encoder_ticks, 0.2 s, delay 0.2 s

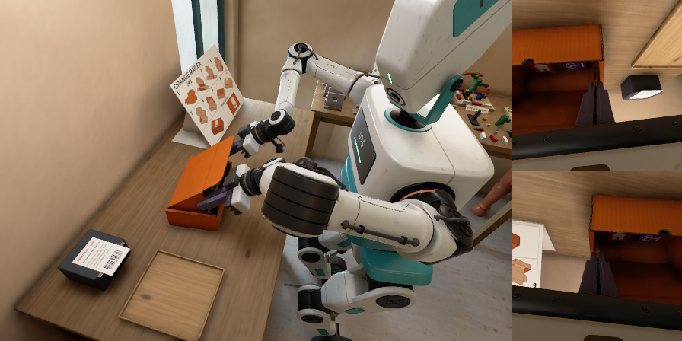R joints 97 38 -109 125 -145 78 104, 540 -131 914, 76 0 -65, 6 100 6, 2. L joints 119 16 -131 120 -135 65 127, 541 81 913, 77 0 -64, -5 100 -6, 2. Torso joints 309. Base. Camera 365 549 1547, 5 -71 -71, -99 -12 6
3155,2483,811,3470,401,2933,3231,2,3405,2235,557,3418,511,2785,3490,2,309,0,0,2048

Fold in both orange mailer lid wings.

3153,2482,810,3470,395,2939,3238,32,3405,2237,558,3418,510,2783,3490,0,309,0,0,2048
